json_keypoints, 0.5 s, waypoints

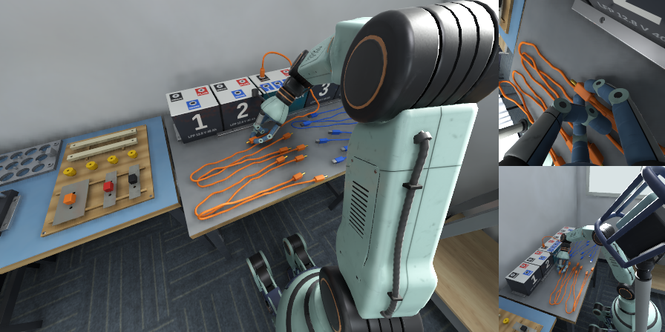R 473 -13 33, -3 64 -77, 3 -77 -64, 21, tips 0 29 102, 14 5 149, -12 2 148. Base. Camera 87 180 448, 54 -24 -81, -41 -91 0
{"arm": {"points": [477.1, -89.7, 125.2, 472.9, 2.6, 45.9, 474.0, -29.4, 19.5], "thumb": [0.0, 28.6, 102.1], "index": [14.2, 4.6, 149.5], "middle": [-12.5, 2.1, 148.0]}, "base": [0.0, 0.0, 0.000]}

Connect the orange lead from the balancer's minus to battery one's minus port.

{"arm": {"points": [445.8, -72.6, 179.8, 484.1, 12.1, 102.8, 494.3, -8.8, 89.6], "thumb": [0.0, 28.6, 102.2], "index": [-2.5, 0.1, 141.8], "middle": [2.9, 1.9, 141.4]}, "base": [-0.1, -0.1, 0.000]}
